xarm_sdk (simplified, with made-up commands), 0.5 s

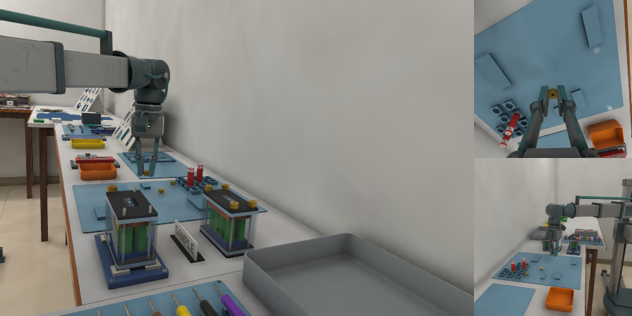R 474 -590 885, 0 0 -100, 36 93 0, 14. Base. Camera -306 -379 1086, 84 -50 -19, -50 -86 9
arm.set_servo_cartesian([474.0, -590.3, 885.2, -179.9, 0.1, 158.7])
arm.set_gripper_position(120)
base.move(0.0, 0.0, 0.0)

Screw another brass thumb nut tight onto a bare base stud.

arm.set_servo_cartesian([345.2, -559.1, 920.8, -180.0, 0.0, 175.8])
arm.set_gripper_position(0)
base.move(-0.2, 0.0, 0.0)
